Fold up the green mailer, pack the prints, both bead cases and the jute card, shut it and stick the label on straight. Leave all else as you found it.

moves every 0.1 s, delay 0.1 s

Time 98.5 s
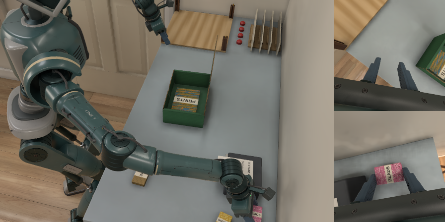C546 R563739373543590490477500403059e465678386 L498716563541591509521500402040e426647611

R489454512500495501500
R478469523499490503500
R467484535499485504500
R460495543499482504500
R456499547500481505500
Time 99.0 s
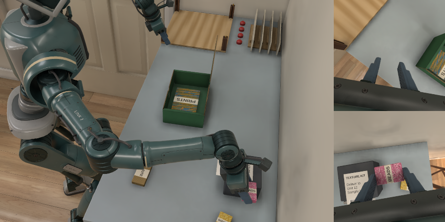C546 R552720385541591495494498400059e453674377 L498716563541591509521500402040e426647611

R455500548500481505500
R455501548500480504500
R456501548500480504500
R456501547501480504500
R456501548501480503500
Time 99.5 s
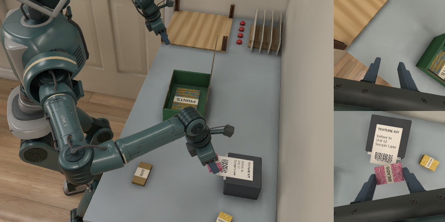C546 R528720410534594508529497404059e441674371 L498716563541591509521500402040e426647611

R455501548501480503500
R455500548501480503500
R459500549502480502500
R467502551502480501500
R485504555502480500500
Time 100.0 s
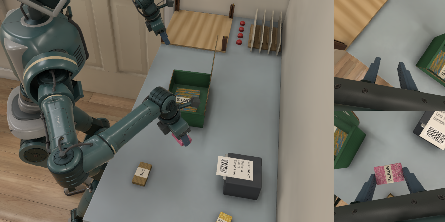C546 R505720435526595520561500421059e440674371 L498716563541591509521500402040e426647611

R503505559503481500500e543496519 Le500500500
R513506561503481500500
R516505560503481499500
R516507561504481498500
R517506561504481497500
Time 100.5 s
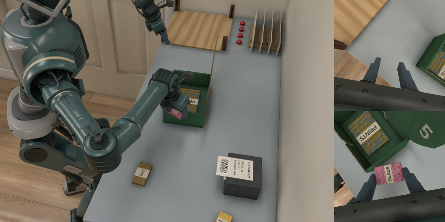C546 R508723467517593532585502448059e465673385 L498716563541591509521500402040e426647611

R517506561504481497500
R516506559504482497500e535503543
R514511551504485498500e527504538
R511518538503489498500
R506528520502494499500
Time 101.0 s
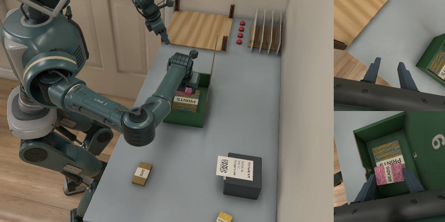C546 R516727497509591541598501478059e481675406 L498716563541591509521500402040e426647611

R503534506
R501533500
R500527500
R500520500
R500514499
